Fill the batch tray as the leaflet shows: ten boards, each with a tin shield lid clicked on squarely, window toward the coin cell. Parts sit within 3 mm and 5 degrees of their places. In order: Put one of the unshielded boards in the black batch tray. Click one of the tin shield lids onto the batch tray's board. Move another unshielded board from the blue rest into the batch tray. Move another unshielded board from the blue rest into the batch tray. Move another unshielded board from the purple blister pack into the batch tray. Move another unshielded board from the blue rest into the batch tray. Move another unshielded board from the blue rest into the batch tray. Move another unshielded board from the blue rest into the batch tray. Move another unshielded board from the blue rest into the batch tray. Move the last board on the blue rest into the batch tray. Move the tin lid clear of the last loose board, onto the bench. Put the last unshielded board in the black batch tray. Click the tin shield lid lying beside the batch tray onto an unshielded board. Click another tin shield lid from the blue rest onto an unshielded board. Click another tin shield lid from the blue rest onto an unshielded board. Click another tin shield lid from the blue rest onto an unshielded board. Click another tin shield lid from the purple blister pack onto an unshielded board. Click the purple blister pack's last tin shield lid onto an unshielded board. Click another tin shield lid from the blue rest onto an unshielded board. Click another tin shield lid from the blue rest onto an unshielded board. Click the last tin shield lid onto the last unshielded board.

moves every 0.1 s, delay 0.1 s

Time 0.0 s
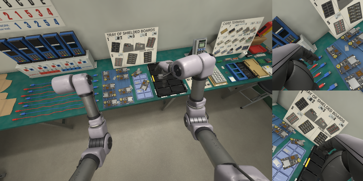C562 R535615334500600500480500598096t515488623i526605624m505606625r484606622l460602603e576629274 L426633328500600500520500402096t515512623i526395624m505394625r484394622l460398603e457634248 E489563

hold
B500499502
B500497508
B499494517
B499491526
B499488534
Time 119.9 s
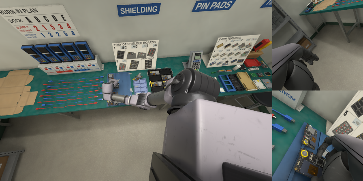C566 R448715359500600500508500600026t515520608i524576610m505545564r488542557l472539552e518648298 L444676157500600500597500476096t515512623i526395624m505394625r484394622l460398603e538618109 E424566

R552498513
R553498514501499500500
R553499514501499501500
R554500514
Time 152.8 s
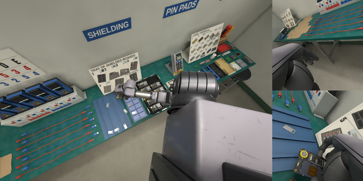C565 R467712342498600500404498529026t515518609i523575610m505544564r488542557l472539552e564646305 L442675158500600500597500475096t515512623i526395624m505394625r484394622l460398603e535617109 E424566

R547501524500518500500
R547501524500517500500
R547501524500517500500
R547501525500518500500
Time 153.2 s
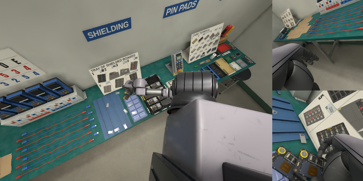C565 R487713353498600500415498552026t515518609i523575610m505544564r488542557l472539552e580637312 L442675158500600500597500475096t515512623i526395624m505394625r484394622l460398603e535617109 E424566

R547502524500518500500
R548502524500518500500
R547502524500517500500
R546502524500517500500
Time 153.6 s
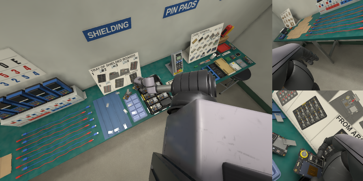C565 R508713363498600500431498572026t515518609i523575610m505544564r488542557l472539552e592625320 L442675158500600500597500475096t515512623i526395624m505394625r484394622l460398603e535617109 E424566

R547503525500518499500
R546503524500518500500
R547504524500518500500
R547505524500518500500
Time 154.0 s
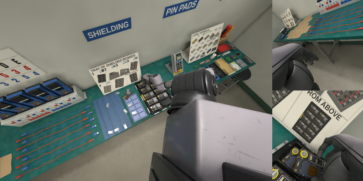C565 R528715373499600500452499588026t515518609i523575610m505544564r488542557l472539552e598615326 L442675158500600500597500475096t515512623i526395624m505394625r484394622l460398603e535617109 E424566

R543505523500516500500
R533506518500513500500
R523506512500509500500
R511505505
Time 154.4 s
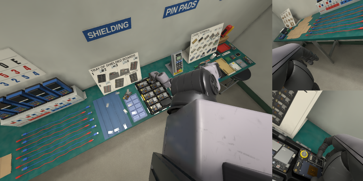C565 R542717381498600500470499595026t515518609i523575610m505544564r488542557l472539552e599611329 L442675158500600500597500475096t515512623i526395624m505394625r484394622l460398603e536617109 E424566

hold
hold
hold
R499504500500501499500
R498509500499502498500
